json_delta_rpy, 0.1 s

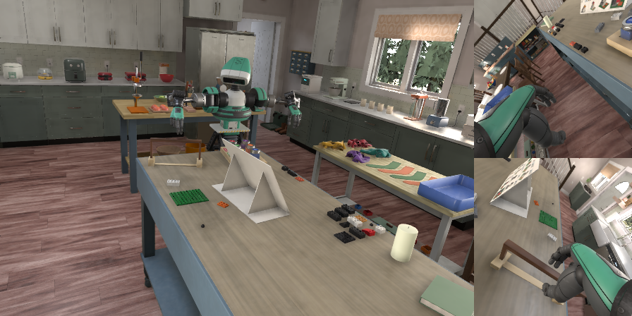R 518 -577 209, -1 1 -100, 95 -32 -1, 40, tips 15 19 124, 24 74 125, 6 74 125, -10 40 66, -21 39 60. L 439 276 193, -1 0 -100, -100 0 1, 61, tips 15 -9 124, 24 -84 125, 6 -85 125, -10 -40 66, -22 -39 59. Base. Camera 2387 -1125 770, -84 42 -34, 42 90 8

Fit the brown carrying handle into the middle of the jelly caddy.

{"right": {"position": {"x": 1.1, "y": -10.1, "z": -4.6}, "grip": 0.42}}
